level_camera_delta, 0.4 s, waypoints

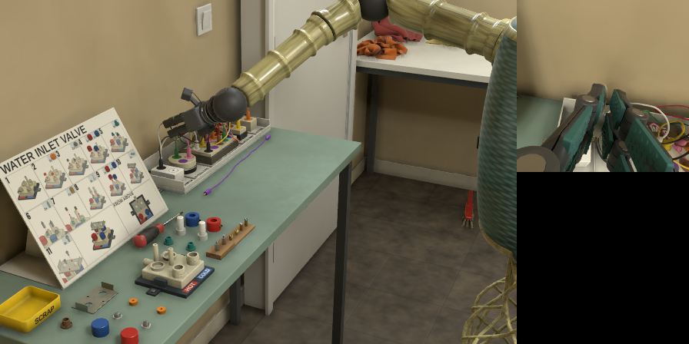R -232 731 1929, -69 46 56, 60 -7 80, 10. Base. Camera 906, 0 41 91, 100 0 0

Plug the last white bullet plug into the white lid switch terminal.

R505555495524491545490 B500500500
